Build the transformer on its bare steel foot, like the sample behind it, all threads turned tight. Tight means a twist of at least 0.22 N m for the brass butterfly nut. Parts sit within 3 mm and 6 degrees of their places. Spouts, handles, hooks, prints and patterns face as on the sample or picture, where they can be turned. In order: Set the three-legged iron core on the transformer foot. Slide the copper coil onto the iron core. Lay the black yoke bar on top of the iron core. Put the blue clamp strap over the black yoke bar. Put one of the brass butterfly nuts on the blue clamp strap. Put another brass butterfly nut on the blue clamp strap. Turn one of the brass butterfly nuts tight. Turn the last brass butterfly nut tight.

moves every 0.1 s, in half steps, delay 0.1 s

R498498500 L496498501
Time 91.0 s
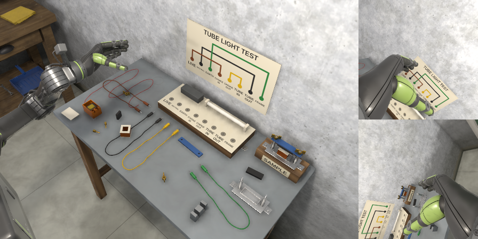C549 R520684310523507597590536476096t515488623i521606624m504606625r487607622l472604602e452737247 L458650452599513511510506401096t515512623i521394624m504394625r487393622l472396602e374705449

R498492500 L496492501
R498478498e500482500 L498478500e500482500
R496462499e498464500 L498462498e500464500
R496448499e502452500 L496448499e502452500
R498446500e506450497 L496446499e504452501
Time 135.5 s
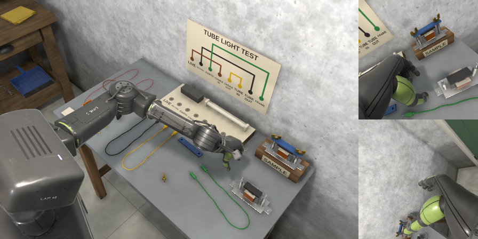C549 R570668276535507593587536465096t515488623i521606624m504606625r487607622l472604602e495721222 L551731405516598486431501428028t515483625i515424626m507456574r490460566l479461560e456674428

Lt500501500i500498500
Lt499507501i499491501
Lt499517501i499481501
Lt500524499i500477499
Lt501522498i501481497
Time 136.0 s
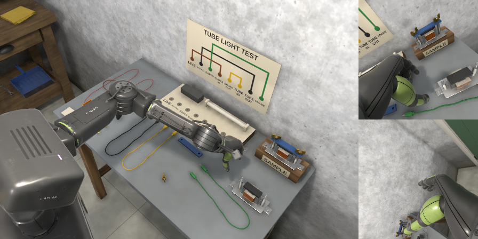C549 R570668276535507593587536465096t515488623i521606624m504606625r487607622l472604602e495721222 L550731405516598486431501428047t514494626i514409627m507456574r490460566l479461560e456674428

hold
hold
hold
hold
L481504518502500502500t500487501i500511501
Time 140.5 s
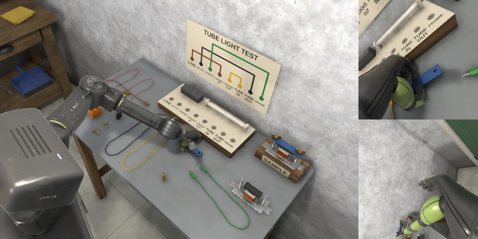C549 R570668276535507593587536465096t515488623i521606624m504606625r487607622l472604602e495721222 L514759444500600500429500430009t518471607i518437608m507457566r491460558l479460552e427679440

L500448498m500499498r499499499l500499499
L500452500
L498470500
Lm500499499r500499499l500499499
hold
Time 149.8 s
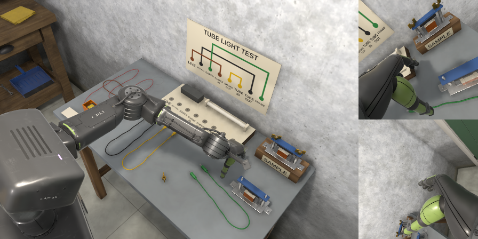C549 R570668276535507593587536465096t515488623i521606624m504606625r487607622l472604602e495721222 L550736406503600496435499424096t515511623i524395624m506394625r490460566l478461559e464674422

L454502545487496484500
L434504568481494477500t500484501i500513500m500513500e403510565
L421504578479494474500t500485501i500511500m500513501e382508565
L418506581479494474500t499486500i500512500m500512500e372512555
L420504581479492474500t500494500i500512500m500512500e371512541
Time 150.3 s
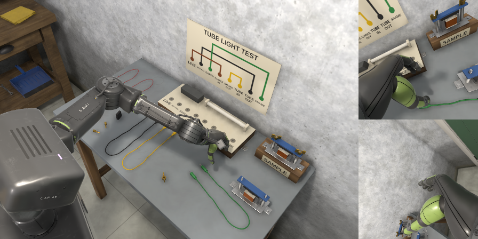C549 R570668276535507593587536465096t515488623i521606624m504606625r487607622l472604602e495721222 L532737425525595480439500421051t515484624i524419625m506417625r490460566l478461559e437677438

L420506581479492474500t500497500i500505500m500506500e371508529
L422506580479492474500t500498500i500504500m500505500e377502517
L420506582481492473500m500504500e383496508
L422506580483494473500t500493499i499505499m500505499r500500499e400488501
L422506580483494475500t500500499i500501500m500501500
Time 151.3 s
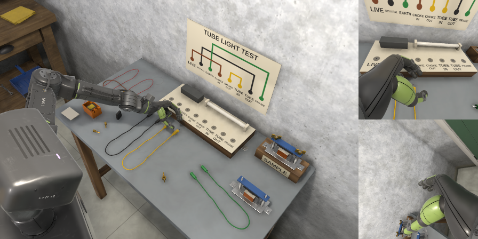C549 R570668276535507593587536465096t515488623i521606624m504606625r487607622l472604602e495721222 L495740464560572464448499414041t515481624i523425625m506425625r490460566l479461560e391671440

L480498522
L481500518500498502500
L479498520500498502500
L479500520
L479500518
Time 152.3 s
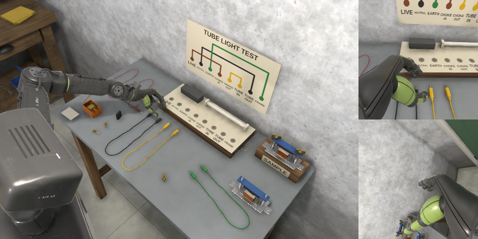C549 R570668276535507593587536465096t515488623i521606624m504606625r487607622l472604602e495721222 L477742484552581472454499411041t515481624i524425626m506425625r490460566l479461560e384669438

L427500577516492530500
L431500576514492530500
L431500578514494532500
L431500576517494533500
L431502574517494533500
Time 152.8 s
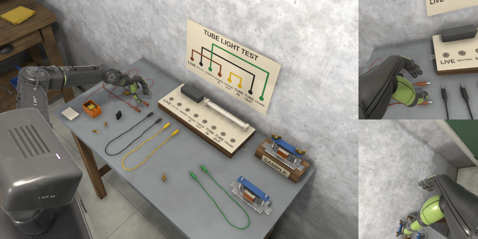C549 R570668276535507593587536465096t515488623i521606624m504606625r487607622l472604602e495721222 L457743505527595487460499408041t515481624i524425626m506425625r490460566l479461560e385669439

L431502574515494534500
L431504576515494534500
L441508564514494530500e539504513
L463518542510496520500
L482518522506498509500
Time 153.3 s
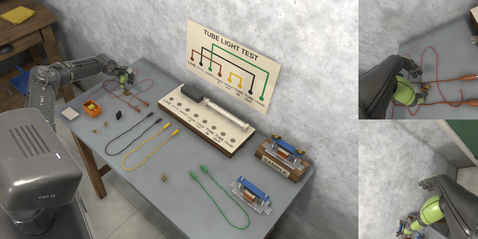C549 R570668276535507593587535465096t515488623i521606624m504606625r487607622l472604602e495721222 L440746523502600498465499406041t515481624i524425626m506425625r490460566l479461560e393670441

L491512506
hold
hold
hold
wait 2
L503496495
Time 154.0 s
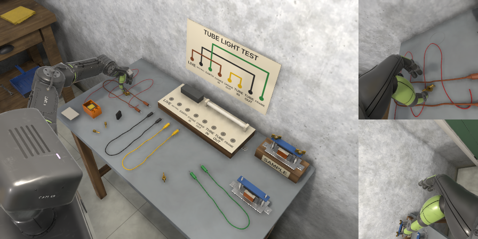C549 R570668276535507593587536465096t515488623i521606624m504606625r487607622l472604602e495721222 L439748524500600499465499406041t515481624i524425626m506425625r490460566l479461560e395671441

hold
L501496496
hold
hold
L497500496502500500500t500498500i500502500
L494508491508500498500t500494500i500506500m500504501
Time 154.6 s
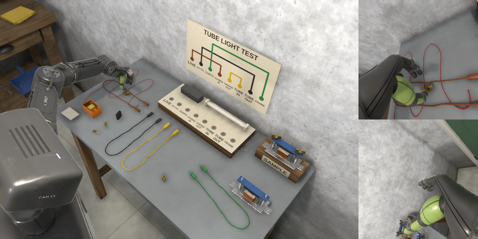C549 R570668276535507593587536465096t515488623i521606624m504606625r487607622l472604602e495721222 L440748524500600499465500406041t515481624i524425626m506425625r490460566l479461560e394671441

L493520485512500498500
L493530485511500496500t500495500i500506500m500505500
L496534489509500496500t500496500i500506500m500506500
L497530494t500496500i500506500m500506500
L500522498502500500500t500496500i500506500m500505500
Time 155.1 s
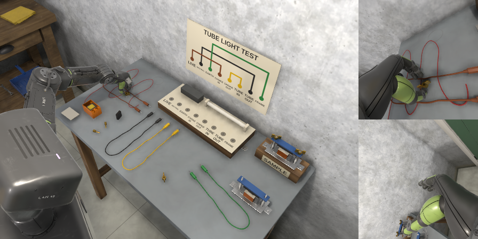C549 R569668276535507593587536465096t515488623i521606624m504606625r487607622l472604602e495721222 L438755522503600508465508407025t515474624i524434626m506432626r490460566l479461560e392672441

L500510500t500496500i500506500m500506500
Lt500496500i500506500m500506500
Lt500495500i500506500m500506500
Lt500495500i500507500m500506500
Lt500494500i500507500m500506500
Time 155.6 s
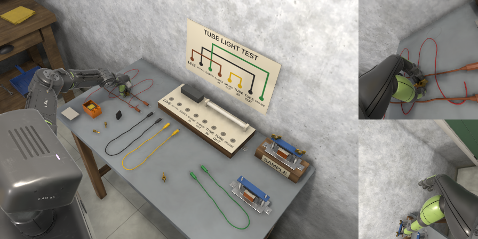C549 R570668276535507593587536465096t515488623i521606624m504606625r487607622l472604602e495721222 L438757522503600508466509406012t515470625i524443626m506441626r490460566l479461560e392673441

Lt500496499i500503499m500506499
Lt500499500i500501499m500503500
Lt501491497i499507497m500503498r500500499l500500499
Lt502483495i498507497m500505497r500500497l500500497
Lt503478493i498508497m500507496
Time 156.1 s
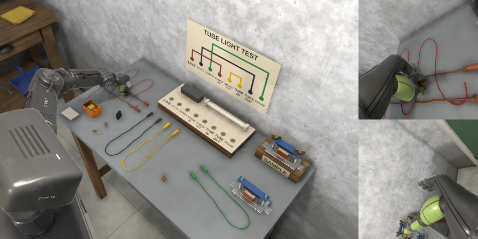C549 R570668276535507593587536465096t515488623i521606624m504606625r487607622l472604602e495721222 L439757522503600508466509406006t514469625i524450626m506445625r490460566l479461559e393673441

Li498506497r500500497l501500497
Lt503480493r500500497l501500498
L498494500m499507496l500500498
L498484500r500500497l500500498
L500466500
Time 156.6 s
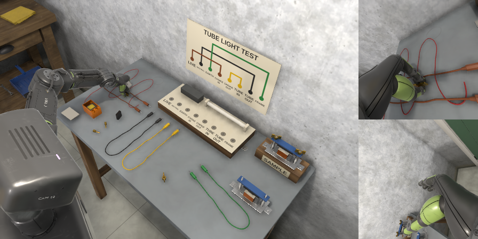C549 R570668276535507593587536465096t515488623i521606624m504606625r487607622l472604602e495721222 L438756522502600508466509406004t514467624i524451625m506445625r491460561l479460555e392672441

L502450498t504481494m500509496r499500497l500499498
L499446496
L499450496r500499498l500499498
L500470498
hold
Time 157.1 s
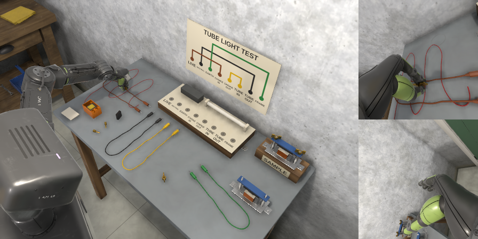C549 R570668276535507593587535465096t515488623i521606624m504606625r487607622l472604602e495721222 L438745522503600509466509407004t513466624i524451625m507444626r490459558l479459552e387669439

Lt505481494i498504498m499510495r500499499l500499499
hold
L503496493
L518494476502504500500r499499499
L538492456502508500500
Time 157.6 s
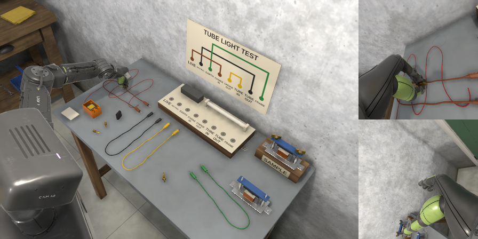C549 R570668276535507593587536465096t515488623i521606624m504606625r487607622l472604602e495721222 L439745521503600508465509407003t513466624i523451625m506444626r490458557l478458551e386669439

L557490436500510500500
L569488424500512500500t505480493i499506498m499511495
L574488419500512500500
L576490418500512502500
L576490418500514502500
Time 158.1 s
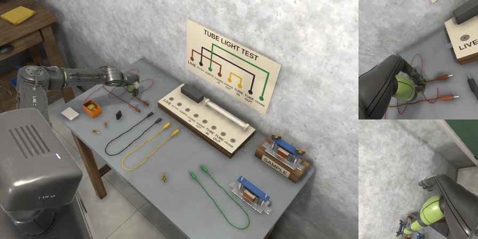C549 R570668276535507593587536465096t515488623i521606624m504606625r487607622l472604602e495721222 L458743501503600509455509411002t515465624i524450626m507446626r490458556l478458551e385668439

L576490418500514500500e520498508
L576490416500514500500e526496509
L574490419502514500500e532498510
L572490419500512500500
L574490419500514500500
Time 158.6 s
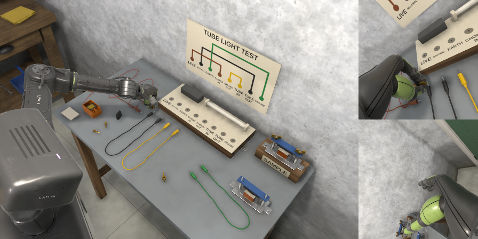C549 R570668276535507593587536465096t515488623i521606624m504606625r487607622l472604602e495721222 L476741482504599510445510417002t516465624i524450626m507446626r490458556l478458551e392668441

L574490419500514500500
L574490419500514500500
L574490419500514502500
L572490421500512502500e566504506
L572490421500512500500e570500503
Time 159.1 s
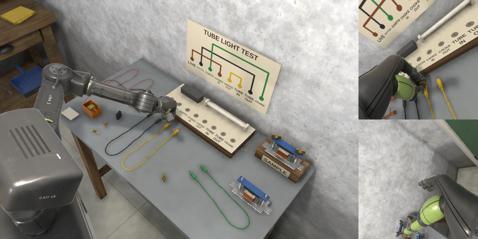C549 R570668276535507593587536465096t515488623i521606624m504606625r487607622l472604602e495721222 L499739459504599510435510425002t516465624i524450626m507446626r490458556l478458551e407670443

L574490419502514500500e577498499
L572490419502514500500
L572490419500514500500
L572490421500512500500
L572490421502512500500
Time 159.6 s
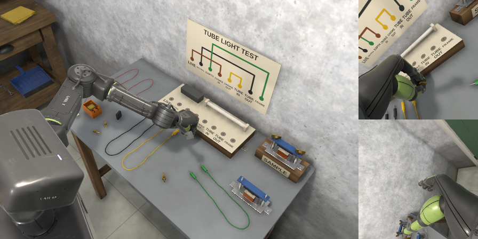C549 R570668276535507593587536465096t515488623i521606624m504606625r487607622l472604602e495721222 L517737439505599510427510433002t516465624i524450626m507446626r490458556l478458551e428670441

L574490421502512500500e585498476
L574490421500514500500
L572488421500514500500
L572490421502514500500
L572490421502512500500t502481494i498506498m499511494e579500454
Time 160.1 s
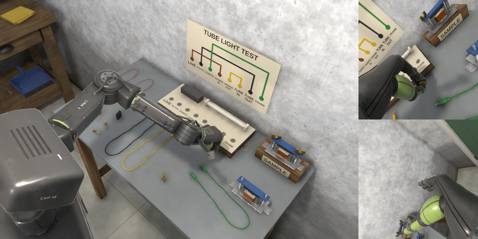C549 R570668276535507593587536465096t515488623i521606624m504606625r487607622l472604602e495721222 L539734415506599510418511443002t516465624i524450626m507446626r490458556l478458551e450671433

L572490421500512500500e578500448
L572490421500512500500e575502443
L567494426502512500500e566500443
L549506446502510498500
L527516470500506498500
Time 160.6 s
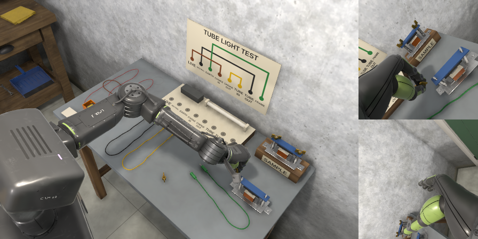C549 R570669276535507593586536465096t515488623i521606624m504606625r487607622l472604602e495721222 L558734396506599511413511452002t516465625i524450626m507445626r490458556l478458551e468672419

L508514490
hold
hold
hold
L500500500511500504500
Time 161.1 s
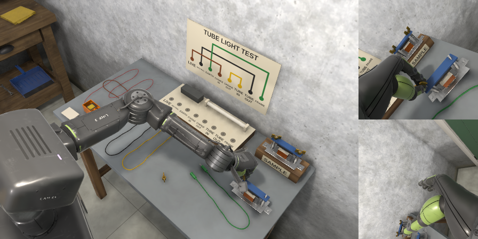C549 R570668276535507593587536465096t515488623i521606624m504606625r487607622l472604602e495721222 L559735394507599510412511453002t516465625i524450626m507445626r490458556l478458551e469673417

L500500500520502506500
L500500502524502508500
L501500504524500508500
L500500502524500508500t502481493i498505498m498512493
L500500502524500508500
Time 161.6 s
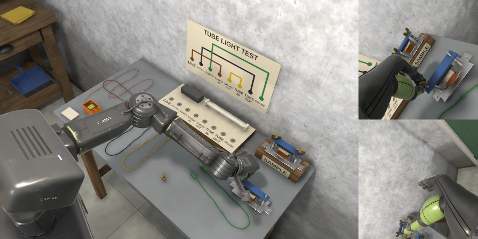C549 R570668276535507593587536465096t515488623i521606624m504606625r487607622l472604602e495721222 L560736395500595530411514456002t516465625i524450626m507445626r490458556l478458551e475672410

L498502500515500505500
L498502500
L496504503
L496506503
L496510503
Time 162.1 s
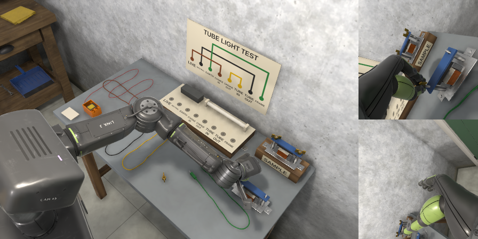C549 R570668276535507593587536465096t515488623i521606624m504606625r487607622l472604602e495721222 L560736395498593536411514457002t515465625i524450626m505446625r490458556l478458551e477672408

L496514501
L496516501
L496520501
Lt502480493i499504499m500510495
hold
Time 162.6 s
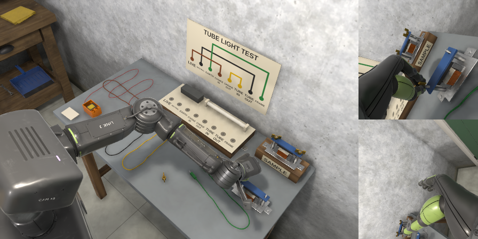C549 R570668276535507593587536465096t515488623i521606624m504606625r487607622l472604602e495721222 L560737396498593537411515457002t514465625i523451625m505446625r490458556l478458551e477673407

Lt504482494m500512494
Lt506486495i499506498m499515492
hold
L498494498
L500490500500500500500
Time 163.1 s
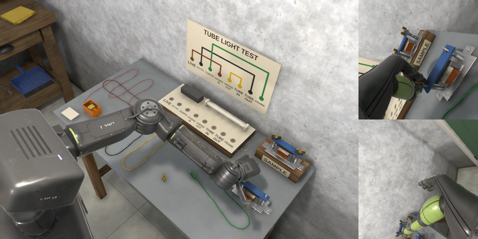C549 R570668276535507593587536465096t515488623i521606624m504606625r487607622l472604602e495721222 L560739396497593537411514457000t512461623i525450626m503444627r490458556l478458551e477673407

L500490500
Lt503486495i496509496m502510494
hold
hold
hold
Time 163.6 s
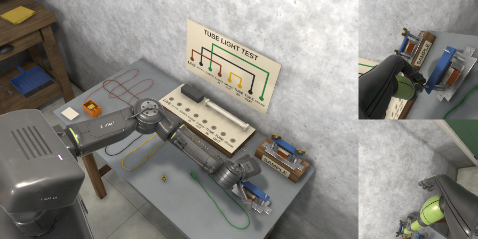C549 R570668276535507593587536465096t515488623i521606624m504606625r487607622l472604602e495721222 L560738396497593537411514457000t512461623i523451625m505443627r490458556l478458551e477673407

hold
L496498503t505487495i499507497m500513493
L495498505
L494498503
hold
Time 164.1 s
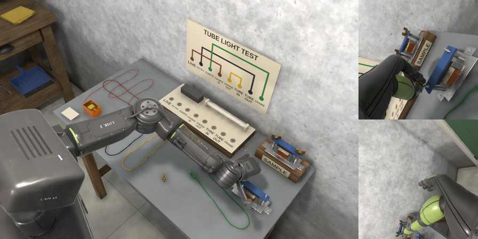C549 R570668276535507593587536465096t515488623i521606624m504606625r487607622l472604602e495721222 L560738396497593537411514457000t512460623i524451625m507442627r490458556l478458551e476673408

hold
L485480497502500500500e495482507
L468468494504502497500t505487496i498506498m499514493e493472516
L434478486509504494500
L401504480513506493500
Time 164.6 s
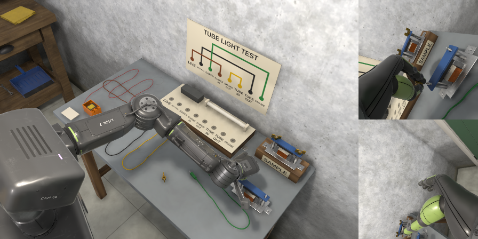C549 R570668276535507593587536465096t515488623i521606624m504606625r487607622l472604602e494721222 L556734395499592539411517458000t513460623i524451625m507442627r490458556l478458551e474669412

L387522475513506491500
L387534475513506491500e478520523
L392544476513506493500t506486495i498505498m498515492e488522510
L398550477513506493500
L402558476511506494500
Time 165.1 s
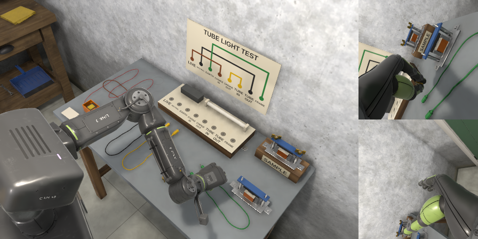C549 R570668276535507593587536465096t515488623i521606624m504606625r487607622l472604602e495721222 L525743388510586550410529468000t513461623i524451625m506443627r490458556l478458551e468675418

L408560479511504494500
L432556486509502496500m500513493e501546485
L460546491
L483530497502500500500
L494516499
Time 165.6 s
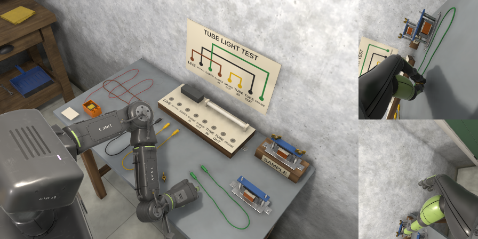C549 R570668276535507593587536465096t515488623i521606624m504606625r487607622l472604602e495721222 L511756385514582555410534472000t513461623i524451625m507443627r490458556l478458551e467686416

Li499504499m498514492
hold
hold
Lt502493498i499503499m500507497
Lt499500500i499501500m501499501
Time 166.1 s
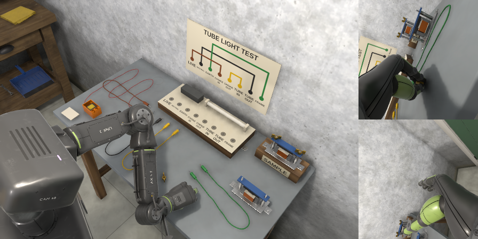C549 R570668276535507593587536465096t515488623i521606624m504606625r487607622l472604602e495721222 L511757385514582556410534472000t515461623i525449626m505444627r490458556l478458551e467687415

Lt499502500i499499500m501497500
Lt499504500i500496501m501495500
Lt501511500i501487500m500489499r500501502l500501501
Lt502525500i501471498m500480498r501503503l500500503
Lt503528500i500477498m500486498r500501506l500501503
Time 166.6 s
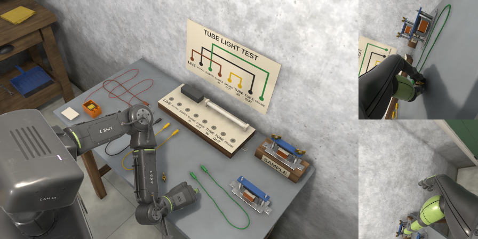C549 R570668276535507593587536465096t515488623i521606624m504606625r487607622l472604602e495721222 L511757385514582556410534472012t513466623i525443627m506435627r490458557l478459552e467686415

Lt504528500i499487499m500493499r500501504l501502506
Lt505524500i499499500r500500503
Lt506522501r500500502l500500503
Lt507519501m500501500r500500502l500500502
Lt508518501r500500502
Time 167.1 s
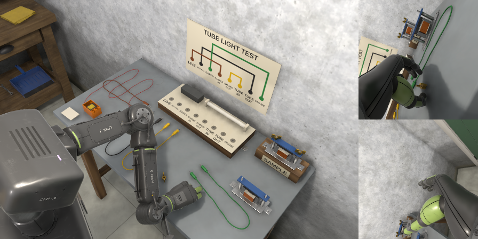C549 R570668276535507593587536465096t515488623i521606624m504606625r487607622l472604602e495721222 L512756385514582556410535472044t512484622i524425625m506424625r490460563l478460558e467686416

Lt509517501r500500502
Lr500500502
Lt510516501
Lt511515501
Lt511513501
Lt512513501
Lt512512500
Lt513512500
hold
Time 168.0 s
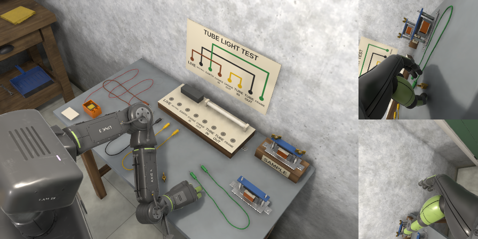C549 R570668276535507593587536465096t515488623i521606624m504606625r487607622l472604602e495721222 L511755385513582556410534472043t514483623i524425625m506425625r490460566l478461559e467686416

Lt512511501
hold
Lt512510501
hold
Lt512511501
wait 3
Lt512511502
hold
hold
Lt513512501
hold
Lt513513501
hold
L494512501
L494512501t514514500
L494510501
hold
L494508499t513514500
hold
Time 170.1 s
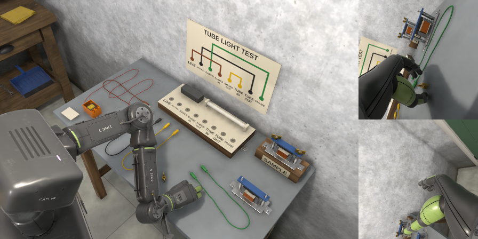C549 R570668276535507593587536465096t515488623i521606624m504606625r487607622l472604602e495721222 L511755385513582556410534472043t515483624i524425625m506425625r490460566l478461559e467685416

L493500497496504501500t513514500
L494490499489508504500
L494478503483514507500
L495468505480518510500
L495460507476520511500t494494500e456438549
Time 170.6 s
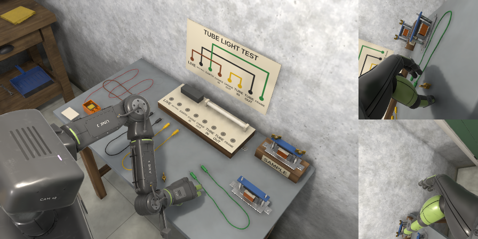C549 R570668276535507593587536465096t515488623i521606624m504606625r487607622l472604602e495721222 L511751385513588546406526477056t528496624i524425625m506425625r490460566l478461559e462678423

L495464505474522513500t489486500e450438548
L497470505476522513500t489486500e449446542
L497478505476522513500e446454539
L497482505474522513500
L497484507474520513500
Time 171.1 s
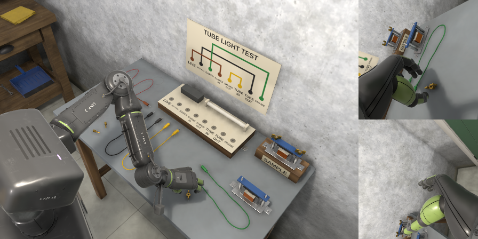C549 R570668276535507593587536465096t515488623i521606624m504606625r487607622l472604602e495721222 L510744386508598520401509495042t515482624i524425625m506425625r490460566l478461559e448665434

L497492507476520513500
L497500505476522513500
L499510504478518510500
L498520502483512507500
L498520502
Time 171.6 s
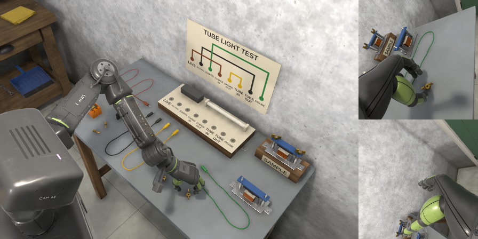C549 R570668276535507593587536465096t515488623i521606624m504606625r487607622l472604602e495721222 L510747386500600501400500510041t515482624i524425625m506425625r490460566l478461559e440660437

L498510500496502501500
hold
hold
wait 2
L498500500
hold
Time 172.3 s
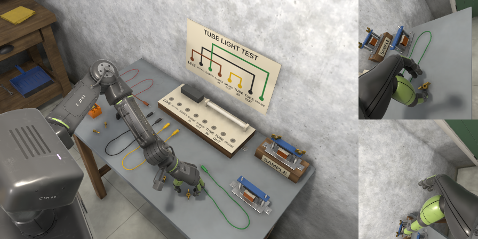C549 R570668276535507593587536465096t515488623i521606624m504606625r487607622l472604602e495721222 L510747386500600500400500510041t515482624i524425625m506425625r490460566l478461559e440661438

hold
hold
L501510506500498500500t500496500i500504500m500505500
L504524511500496500500
L504534511500494500500t500496500m500505500e510520498
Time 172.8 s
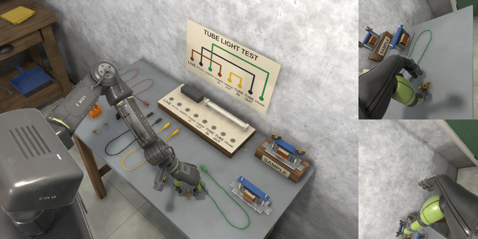C549 R570668276535507593587536465096t515488623i521606624m504606625r487607622l472604602e495721222 L511751387500600500400500508034t515479624i524429625m506429625r490460566l478461559e441663437

L503536507t500496500i500503500m500505500
L501532504t500496500i500503500m500505500
L498524500t500496500i500503500m500505500
L498512500t499495500i500503500m500505500
Lt499495500i500503501m500505500
